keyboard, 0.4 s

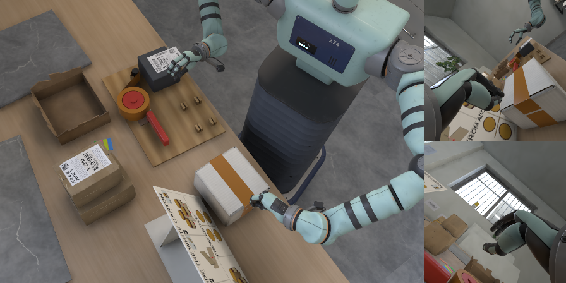R -29 1109 837, -63 41 -65, -30 -91 -29, 28, tips 12 19 105, 18 60 105, 3 60 106. L 217 1118 417, -39 88 26, 73 47 -49, 0, tips 10 -35 102, 19 -38 104, 4 -42 105. Base. Camera 1282, 7 88 48, 100 -8 0

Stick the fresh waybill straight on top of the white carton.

R> d32 f6 w86 i2 e8 l2
